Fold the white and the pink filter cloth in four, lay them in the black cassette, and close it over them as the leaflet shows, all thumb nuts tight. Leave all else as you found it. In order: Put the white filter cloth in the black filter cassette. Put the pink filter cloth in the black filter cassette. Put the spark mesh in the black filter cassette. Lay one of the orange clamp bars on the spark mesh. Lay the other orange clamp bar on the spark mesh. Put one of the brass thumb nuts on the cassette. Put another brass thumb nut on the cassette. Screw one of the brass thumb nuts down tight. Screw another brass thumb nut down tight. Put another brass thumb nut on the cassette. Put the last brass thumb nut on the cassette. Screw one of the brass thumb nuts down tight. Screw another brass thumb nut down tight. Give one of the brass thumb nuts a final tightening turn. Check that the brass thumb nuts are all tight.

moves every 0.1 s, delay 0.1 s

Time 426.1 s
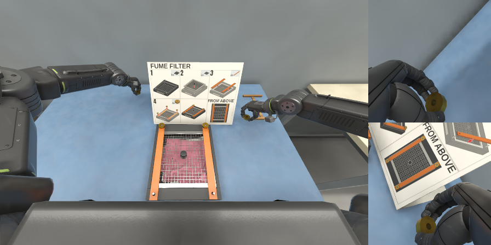C555 R575622343502600499439501579020t513523604i519554605m506557605r492536547l482535543e624552265 L432621388499600501487501401022t513479604i520444605m505445605r491464547l482465543e403549303 E500555

R455475477500439502500t502521493i499491497m499488496 L499476420499493499500e451494448
R449480479500439502500t502519494i498492498m499489496 L510480419499483499500t501484495m500507497
R444484480500440502500t502518495i499493498 L516482419499477500500t501483495i499509498
R442488482499440502500t502516495m500490496 L525485423499473500500t502481494i499510497m499508497
R441492484499441501500t502515496i499494498m500491497e463498556 L535488431500469500500t502480493i499511497m499509496e501493501
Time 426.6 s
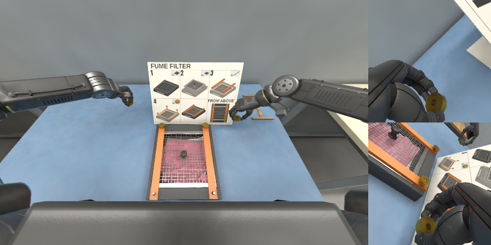C555 R558613335501600501401501511021t513522604i520554605m505557605r492536547l482535543e621550274 L433613358500600500502500400021t513478604i520444605m506445605r491464547l482465543e384546283 E500555

R441495488499442501500t501514496e455498559 L548492443500465500500t502480494e525485531
R442499491499444501500i499495498m500492497e448500560 L563497456499460500500t502482495m500508497e559461560
R443502494499445501500e441503557 L573501465499456500500i498510497e599438575
R443504495500445501500t501517495i499493498m499491496e432497555 L577502470500453501500t502484495m500507497e629428570
R453503496500455501500t502520494i498491498m499488496e437491543 L564501476501458503500t502486496i498508498m500506498e621442549
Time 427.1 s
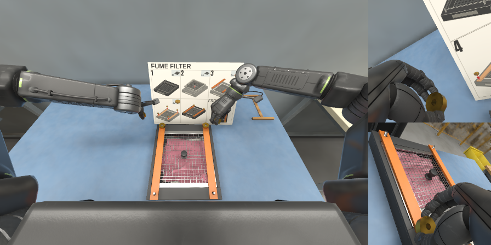C555 R535612331500600500422500438021t513522604i520555605m506557605r492536547l482535543e604550296 L456611338502600499549498413021t512478604i520444605m505446605r491464547l482465543e396537295 E500555

R469501496500471501500t502523492i498490497m499487495e456491527 L541499483501472503500t501487497i499508498m500505498e584466526
L519499490501485502500e544485510
R493499497501495500500t502521493m500488495 Lt501486496
Rt501520493i499492497m500489495
Rt501519494i499492498m500489496 Lt501487497
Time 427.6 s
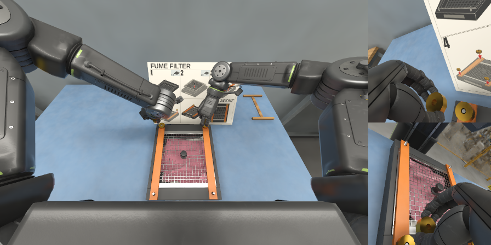C555 R525613331500600500446500416020t513522604i520554605m504556605r492536547l482535543e588547307 L468611333500600500574500433021t512478604i520444605m505446605r491464547l482465543e427522307 E500555

Rt501518495i499493498m500490496 Lt502486496
R500499499500500500500t501517495 Lt502485496m500506498
R500499499t501516495i499494498m500491496
L500499499i498509498
Rt500515496m500492497
Rt500517495i499493498m501490496
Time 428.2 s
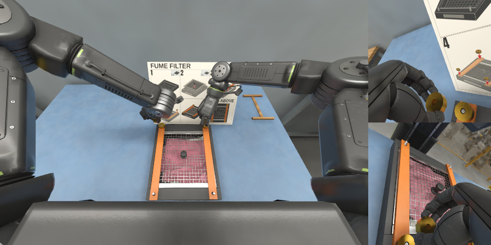C555 R525613331500600500446500416021t513522604i520555605m504557605r492536547l482535543e588547307 L468611333500600500574500433021t512478604i520444606m505446605r491464547l482465543e427522307 E500555

Rt501519494i499492498m500489496 L500500499
Rt501520494 Lt501487497i499508498m500505499
Lt501488497
Rt501519494 Lm500504498
Rt501517495i499493498m501490496 Lt501490498i499507498m500504498
